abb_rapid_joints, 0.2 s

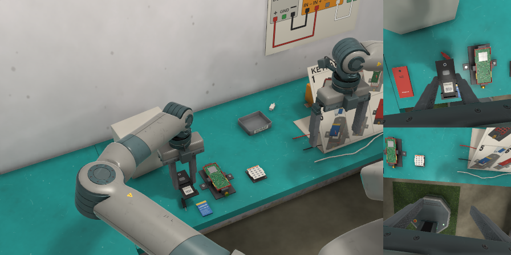R joints 114 39 -88 115 -65 98 -102, 495 -167 236, 0 0 -100, 0 -100 0, 128. L joints 107 40 -110 96 102 -80 57, 638 245 71, 0 0 -100, 8 -100 0, 47. Torso joints 569. Camera -277 481 1097, 73 -22 -65, -33 -94 -6
T_ROB_R: MoveAbsJ [114.5,39.1,-87.5,114.6,-65.2,98.0,-102.3], vmax, fine, tool0;
T_ROB_R: g_MoveTo 128.0;
T_ROB_L: MoveAbsJ [107.2,40.0,-109.6,96.0,102.2,-80.2,57.1], vmax, fine, tool0;
T_ROB_L: g_MoveTo 47.0;
Set_torso [569.2];

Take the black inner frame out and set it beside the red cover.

T_ROB_R: MoveAbsJ [114.5,39.1,-87.6,114.5,-65.2,98.0,-102.4], vmax, fine, tool0;
T_ROB_L: MoveAbsJ [107.1,47.2,-111.3,97.7,100.3,-80.1,51.9], vmax, fine, tool0;
T_ROB_L: g_MoveTo 37.1;
